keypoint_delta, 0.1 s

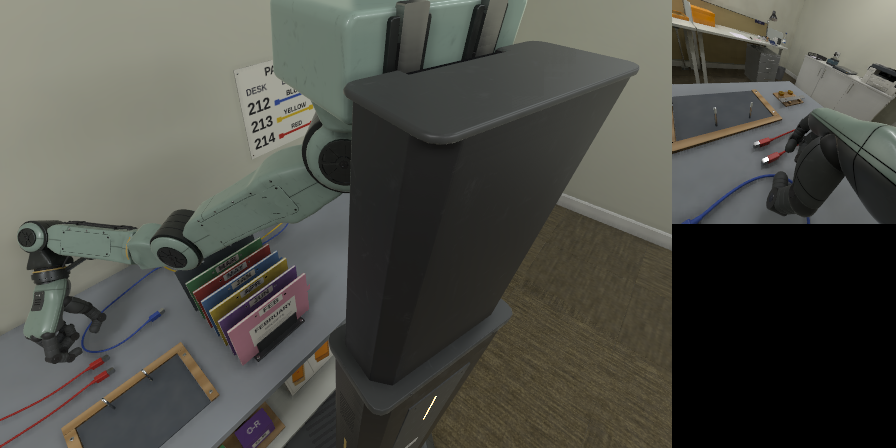R -577 706 366, 30 95 -7, -15 -3 -99, 21, tips 22 28 129, 23 84 130, 8 52 89, -13 48 79. Base. Camera 1552, 0 67 74, 100 0 0

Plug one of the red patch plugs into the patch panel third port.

R506516471505495521504501512t500500500m500500500r500500500 B500500500
